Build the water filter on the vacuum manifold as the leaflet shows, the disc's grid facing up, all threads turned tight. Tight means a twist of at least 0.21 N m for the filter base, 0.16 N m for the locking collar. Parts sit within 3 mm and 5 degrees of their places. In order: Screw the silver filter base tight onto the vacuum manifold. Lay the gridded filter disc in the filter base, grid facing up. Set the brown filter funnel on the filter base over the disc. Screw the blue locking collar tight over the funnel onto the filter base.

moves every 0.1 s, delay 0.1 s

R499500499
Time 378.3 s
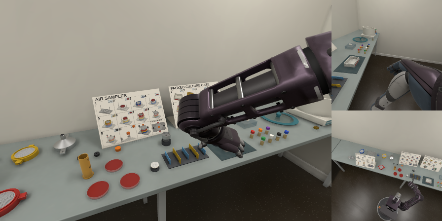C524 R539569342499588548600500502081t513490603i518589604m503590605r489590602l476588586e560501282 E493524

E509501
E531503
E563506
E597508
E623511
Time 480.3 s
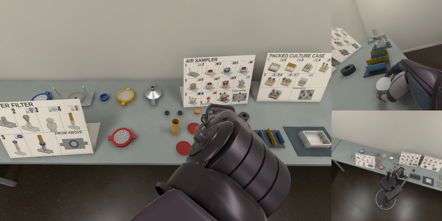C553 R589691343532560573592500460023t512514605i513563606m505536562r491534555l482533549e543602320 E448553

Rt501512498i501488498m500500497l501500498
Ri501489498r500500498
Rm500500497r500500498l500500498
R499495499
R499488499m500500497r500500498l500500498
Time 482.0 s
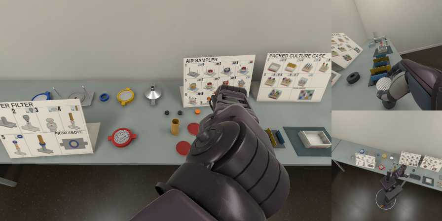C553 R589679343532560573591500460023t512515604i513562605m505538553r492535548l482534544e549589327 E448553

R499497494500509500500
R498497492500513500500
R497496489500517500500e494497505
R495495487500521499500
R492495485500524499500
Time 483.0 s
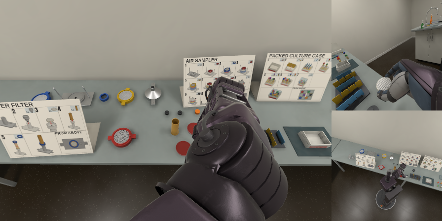C553 R582675327574560531539500408023t512515604i513562605m505538553r492535548l482534544e546586331 E448553

R458490477500542500500e495497504
R449488478500544500500e497495503
R440484480500547500500e500493504
R430477483500551500500e505487504
R421469488500554500500e512480505
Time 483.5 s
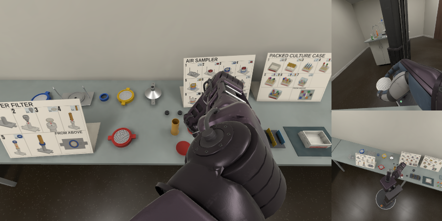C553 R555668314574560470462500408023t512515604i513562605m505538553r492535548l482534544e544583333 E448553

R413458494500556500500e520471504
R413449501499555499500e526465502
R423446507499548500500
R437448509499540500500
R448450510499533500500
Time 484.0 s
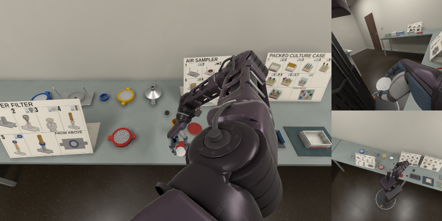C553 R512645313521561423404500473023t512515604i513562605m505538553r492535548l482534544e554568334 E448553

R457453511499528500500
R465457510499523500500
R472462509500519500500
R479470507500514500500
R486479505500510500500
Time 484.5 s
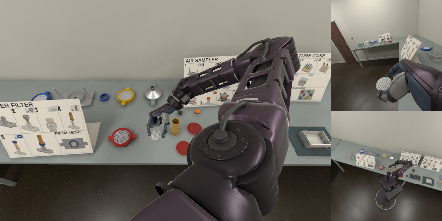C553 R492622319487560421401500516023t512515604i513562605m505538553r492535548l482534544e565556330 E448553

R492488502500506500500
hold
R499499499
R499500500
hold
hold
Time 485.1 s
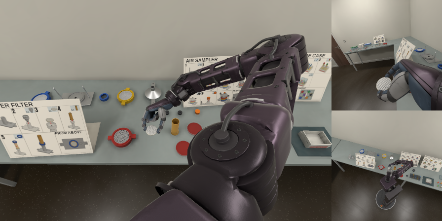C553 R489618320482560422403500523023t512515604i513562605m505538553r492535548l482534544e568554328 E448553

B502501500
B505503500
B510505500
B515507501
B519510501
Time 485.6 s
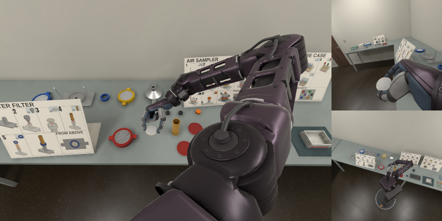C553 R489618320481560422403500523023t512515604i513562605m505538553r492535548l482534544e567554329 E448553

B523512501
B527514500
B531516501
B536519501
B539520501
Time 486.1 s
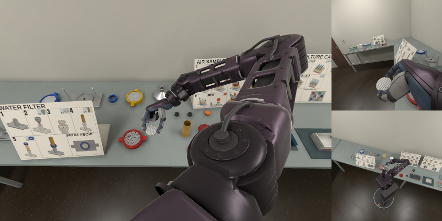C553 R489618320482560422403500523023t512515604i513562605m505538553r492535548l482534544e567554328 E448553

B542522501
B545524501
B548525501
B551526502
B554528502
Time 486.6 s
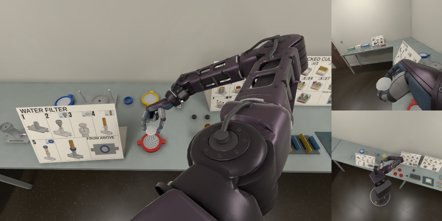C553 R489618320482560422403500523023t512515604i513562605m505538553r492535548l482534544e567554328 E448553

B557530502
B559530501
B561531501
B563533502
B563534502
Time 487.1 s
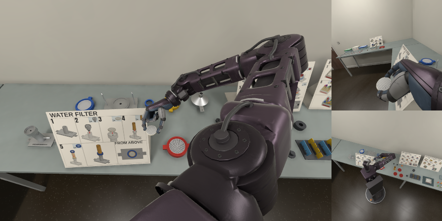C553 R489618320482560422403500523023t512515604i513562605m505538553r492535548l482534544e567554328 E448553

B564534502
B566534502
B566534502
B567534502
Rt502512498r500501499l500501499 B567534502
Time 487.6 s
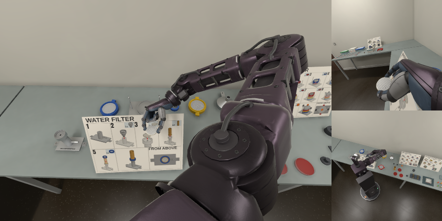C553 R489618320482560422403500523023t512515604i513562605m505538553r492535548l482534544e567554328 E448553

B565534502
B565534501
B563533501
B562533502
B561532502
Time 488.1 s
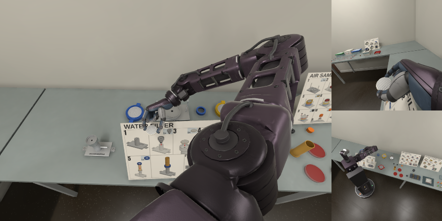C553 R489618320482560422403501523023t513515604i513562605m505538553r492535547l482535543e568554328 E448553

B560531502
B559530502
B555528501
B552527501
B549526501
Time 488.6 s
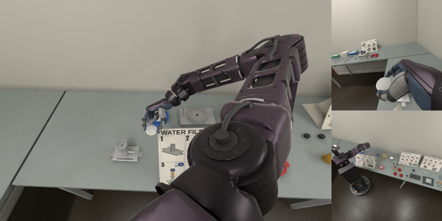C553 R489618320482560422403501523023t513515604i513562605m505538553r492535547l482535543e568554328 E448553

Rt500511498r500501500 B546524501
B543522501
B540521502
B536519501
B533517501
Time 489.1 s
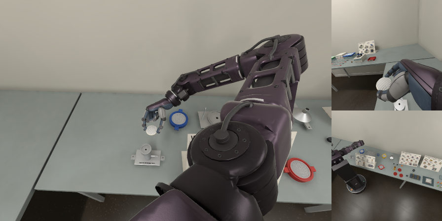C553 R489618320482560422403501523023t513515604i513562605m505538553r492536547l482535543e568554328 E448553

B529515501
B524513501
R501499498 B520511500
B516508500
B512506500
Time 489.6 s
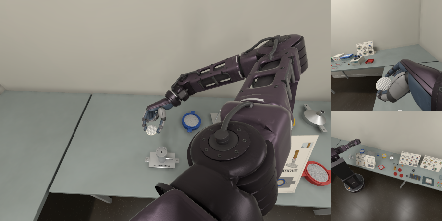C553 R489618320482560422403501523023t513515604i513562605m505538553r492536547l482535543e568554328 E448553

B508504500
hold
hold
hold
hold
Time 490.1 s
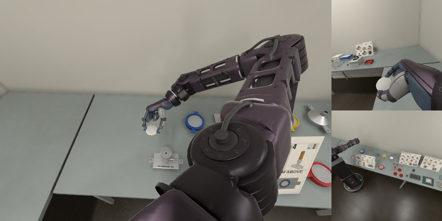C553 R489618320482560422403501523023t513515604i513562605m505538553r492536547l482535543e568554328 E448553

hold
hold
hold
hold
hold
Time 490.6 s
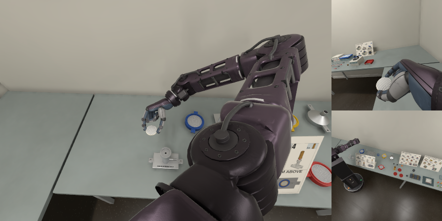C553 R489618320482560422403500523023t513515604i513562605m505538553r492536547l482535543e568554328 E448553

R500509500
R500520501
R499530501
R500538502
R500545503501501500500
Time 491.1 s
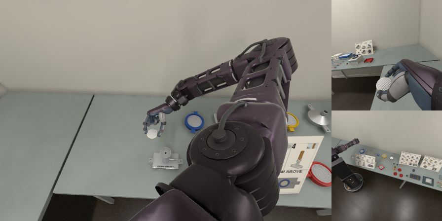C553 R489627321482560422403500523023t513515604i513562605m505538553r492536547l482535543e564557330 E448553

R501548503
R501549503
R501547503t499511498
R500539502501501500500
R500531501
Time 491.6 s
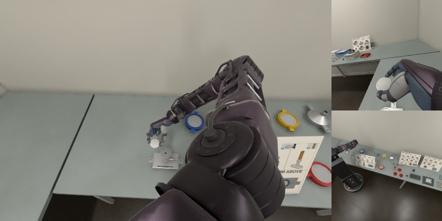C553 R490652323481560422403500524023t512515604i513562605m505538553r492536547l482535543e553571334 E448553

R500522500
R500515500
R500507500
R500502499
Rt502511498
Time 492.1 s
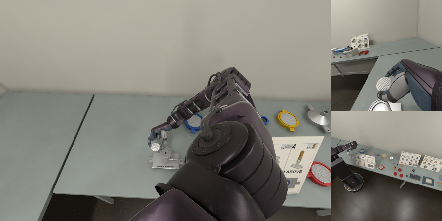C553 R490661323480560423403500525023t511515604i513562605m505538553r492536547l482535543e547580333 E448553

hold
hold
hold
hold
hold
R509502497
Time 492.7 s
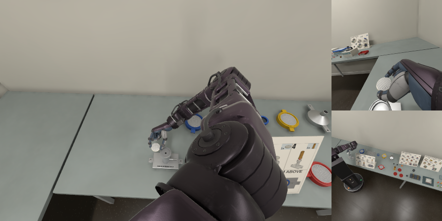C553 R490661323480560423403500525023t512515604i513562605m505538553r492536547l482535543e548580333 E448553

R519506495499500500500
R525509493499500499500
R524510492
R515510494
R506509497
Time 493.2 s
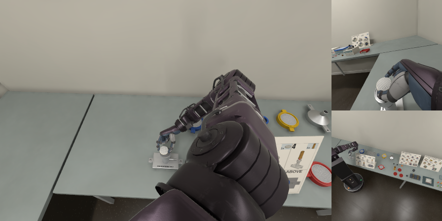C553 R500665321480560422403501525023t512515604i513562605m505538553r492536547l482535543e550581331 E448553

R501506499
hold
R499500499
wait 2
Rt500506499i500494499
Rt499500500i501500500
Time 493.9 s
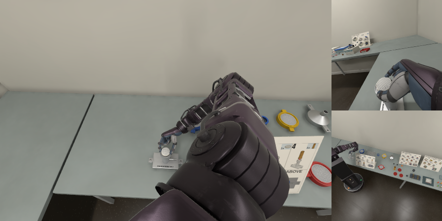C553 R501667321480560422403501525023t512515604i513562605m505538553r492536547l482535543e550583330 E448553

Rt500498500i500502500
Rt500496500i500505500
Rt501493500i500508500m500499502r500500501l500500501
Rt501494500i500507500m500500505r500500503l501498502
Rt501498500i500504500m500500506r500498505l500498504
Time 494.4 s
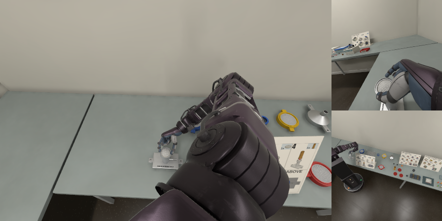C553 R501667321481560422403501525030t512510604i513567605m505537553r492536547l482535543e550583330 E448553

Rm500500505r500499503l500499503
R498495500m500500505r500498504l500500502
R494488502r500499504l500501503
R488484506r500499503
R480485511m500500501r500500502l501499503
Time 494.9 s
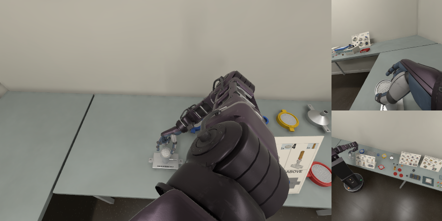C553 R500665321481560422403501525034t513508604i513571605m505537561r492534554l482533547e551581331 E448553

R478488512
R483493509
R489496505
hold
hold
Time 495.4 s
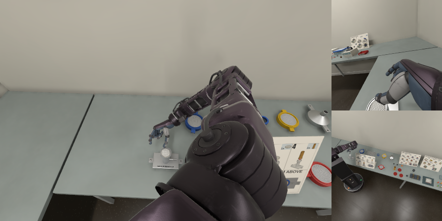C553 R492660326481560422403501525033t513508604i513571605m505537562r492534555l482533550e548579333 E448553

hold
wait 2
Ri500501500m500500501
Rt500496501i501505501m500500510
Rt500489501i504510501m499510528
Rt500484499i505515499m499535539
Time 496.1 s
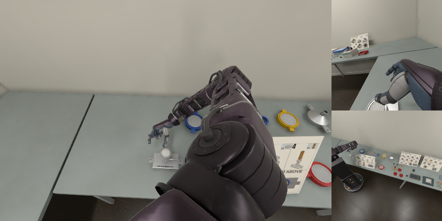C553 R492660326481560422403501525037t513506605i514574606m505536569r492534555l482532550e548579333 E448553

Rt500486498i505511498m500546532
Ri503508498m501542514
hold
Rm501510499
hold
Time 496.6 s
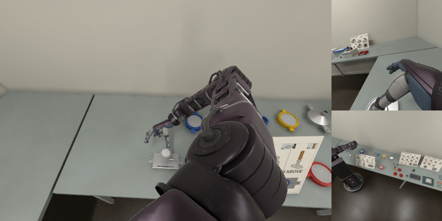C553 R492660326481560422403501525081t513490603i519590604m505587605r492534555l482532550e548579333 E448553

R503496501500501500500t500511501i501488501m500488500
R509490505499504500500m500488500
R519488511499508500500t500510501i500488500m500488500
R532493519500512500500t500505500i500496500
R542498524500515500500i500499500m500499500
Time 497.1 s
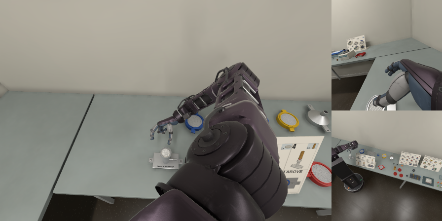C553 R497656330474559424405501532063t513501605i520576605m505576605r492534555l482532550e552576333 E448553

R547499528500518501500t500508500i500497500m500497499r500500499l500500499
R548500529500519501500t500502500i500498500m500499500r499500500l500501500
R548501529500519500500i500499500
R542501526500516500500m500501500l500500501
R535500521500513500500m500501500
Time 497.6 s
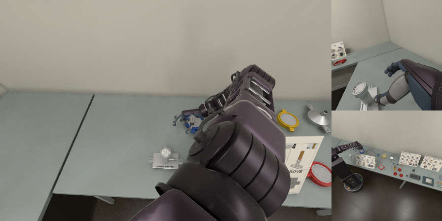C553 R521656346451559436421500561056t513505605i520574605m505574605r491534555l482533550e560575329 E448553

R527500516500511500500e499511496
R518500510500508500500
R509500506500505500500
R504500502
hold
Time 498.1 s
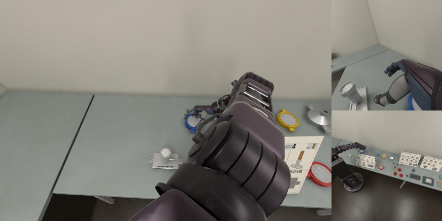C553 R532657353442559444431500572057t513505605i520574605m505575605r491534556l482533550e560579327 E448553

hold
hold
B499499500
B496498500
B493495500
B489492500
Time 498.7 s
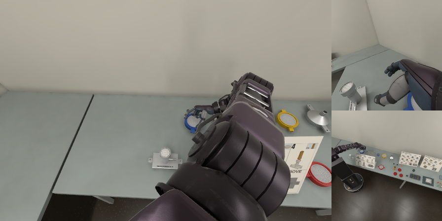C553 R533657353442559444431500572057t513505605i520574605m505575605r491534556l482533550e561579326 E448553

B485489500
B481486500
B477484500
B474482500
R499499498 B470479500
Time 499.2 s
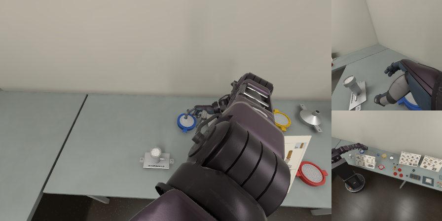C553 R533657353442558444431500572057t513505605i520574605m505575605r491534556l482533550e559579326 E448553

B467476500
B464474500
B461473500
B457470500
B455468500
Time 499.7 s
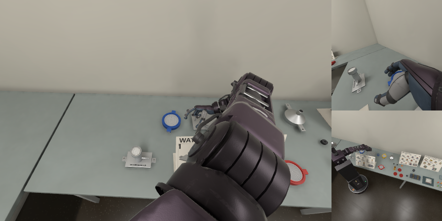C553 R533657353442559444431500572057t513505605i520574605m505575605r491534556l482533550e558579326 E448553

B453467500
B450465500
B448463500
B446462500
B445461500
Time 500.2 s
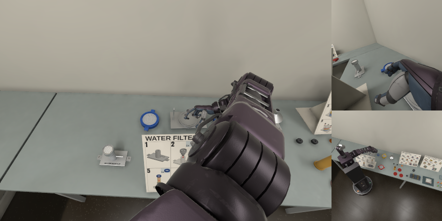C553 R532657353442559444431500572057t513505605i520574605m505575605r491534556l482533550e557579327 E448553

B443459501
B442459501
B440458500
B440458500
B440457500
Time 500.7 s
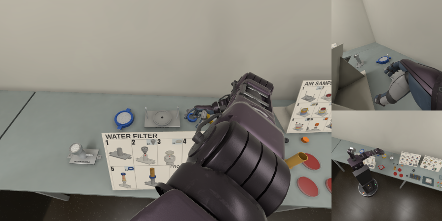C553 R532657353442559444431500572057t513505605i520574605m505575605r491534556l482533550e556579327 E448553

B439457500
B438457500
B439457500
B439457500
B441458500
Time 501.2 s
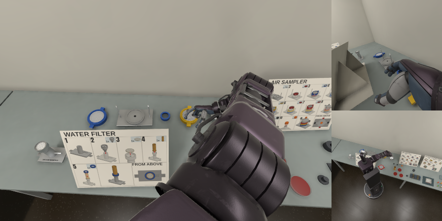C553 R532657353442559444431500572057t513505605i520574605m505575605r491534556l482533550e561579326 E448553

B442458500
B443459500
B443460500
B445461500
B447463500
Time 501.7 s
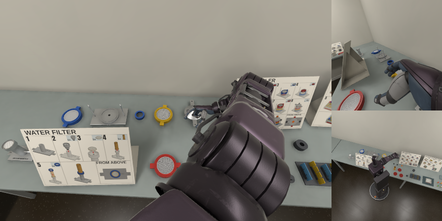C553 R532657353441559444431500572057t513505605i520574605m505575605r491534556l482533550e557579327 E448553

B449464500
B451465500
B455468501
B457470500
B460472500
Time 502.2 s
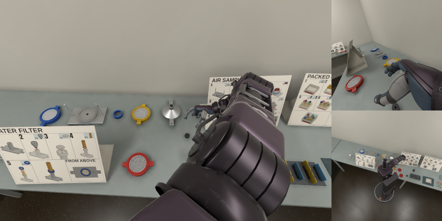C553 R532657353441558444431500572057t513505605i520574605m505575605r491534556l482533550e557579327 E448553

B462473500
B465475500
B469478500
B473481500
B476483500
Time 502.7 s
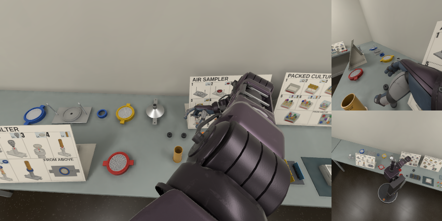C553 R532657353441558444431500572057t513505605i520574605m505575605r491534556l482533550e558579327 E448553

B479485500
B483488500
B487491500
B491494500
B494496500
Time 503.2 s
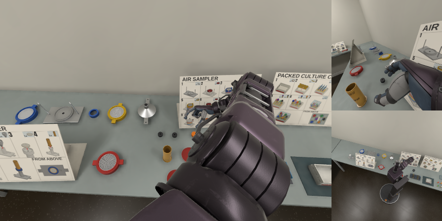C553 R532657353441558444431500572057t513505605i520574605m505575605r491534556l482533550e559579327 E448553

hold
hold
hold
hold
hold
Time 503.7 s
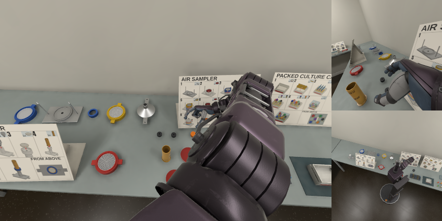C553 R532657353442559444431500572057t513505605i520574605m505575605r491534556l482533550e561579326 E448553

hold
hold
hold
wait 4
R498498499
hold
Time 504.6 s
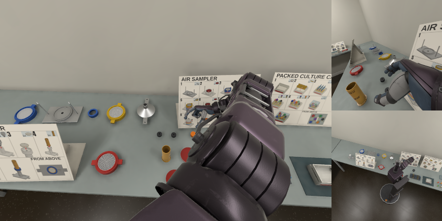C553 R532657353441559444431500572057t513505605i520574605m505575605r491534556l482533550e560579326 E448553

R499499499
hold
R496503496
R491508491
R484514486
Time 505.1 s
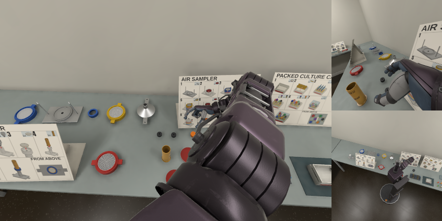C553 R532657352441559444431500572057t513505605i520574605m505575605r491534556l482533550e560579327 E448553

R478519480
R474525476
R470529472
R469530471
R469530471501500499500
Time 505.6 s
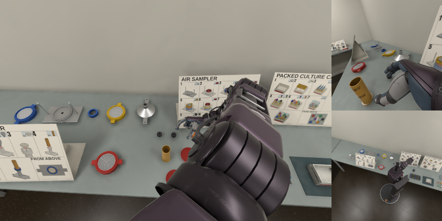C553 R522667344441558444431500572057t513505605i520574605m505575605r491534556l482533550e558584325 E448553

R471528473
R474525475
R478521479
R481518482
R485515486
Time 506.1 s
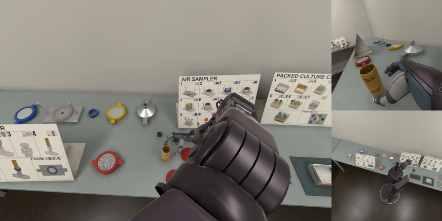C553 R507682329442559444431500572057t513505605i520574605m505575605r491534556l482533550e553595321 E448553

R489510490
R494505494
R497502497
hold
hold
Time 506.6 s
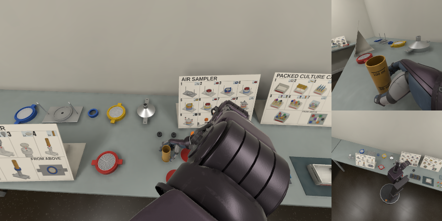C553 R502687324442559444431500572057t513505605i520574605m505575605r491534556l482533550e550600319 E448553

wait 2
Rt500505500i500495500m500495500
hold
Ri500495500m500495500
Rt500504500i500495500m500495500
Rt500504500i500495500m500495500
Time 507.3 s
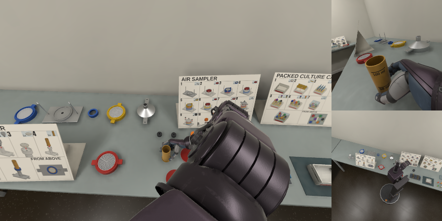C553 R502687325442559444431500572048t513509605i520569605m505570605r491534556l482533550e550600319 E448553

Rt500504500i500495500m500495500
Rt500504500i500495500m500495500
Rt500504500i500495500m500495500
Rt500504500i500495500m500495500
Rt500503500i500499500m500499500
Rt500509499i499497500m500497499r500500498l500500498
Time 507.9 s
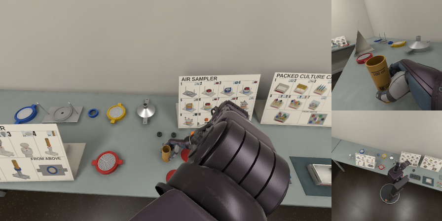C553 R502687325442559444431500572036t513513605i520561606m505562606r491534556l482533550e550600319 E448553

Rt501516497i499495499m500495498
R499495499t501516497i499493499m500494498r501500497l501500498
R499487499t501517497i499491498m500491498l501501498
R499476499500499500500t501516497r500500498
R497467498500498500500r500500498l500500498e513468517
R493459496500496500500r500500498l500500498
